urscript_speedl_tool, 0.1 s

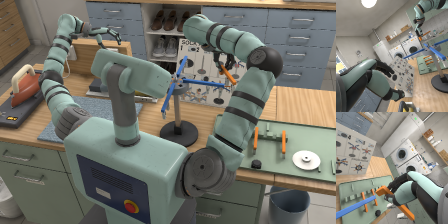R 155 633 996, 2 100 -3, 97 -1 25, 7, tips 12 30 104, 19 50 105, 5 50 105. L -283 664 1266, 49 84 -23, -87 43 -25, 48, tips 13 -9 104, 18 -70 105, 3 -70 105. Base. Camera 1879, -4 64 77, 100 7 0

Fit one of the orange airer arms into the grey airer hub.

speedl(in_tool([0.104, -0.254, -0.016, -0.11, -0.02, -0.50]), a=5) # right
rq_move(255) # right
set_thumb([0.000, 0.000, 0.000]) # right
set_index([0.000, 0.000, 0.000]) # right
set_middle([0.000, 0.000, 0.000]) # right
speedl(in_tool([0.000, 0.000, 0.000, 0.00, 0.00, 0.00]), a=5) # left
rq_move(104) # left
set_thumb([0.000, 0.000, 0.000]) # left
set_index([0.000, 0.000, 0.000]) # left
set_middle([0.000, 0.000, 0.000]) # left
set_base([0.000, 0.000, 0.00])
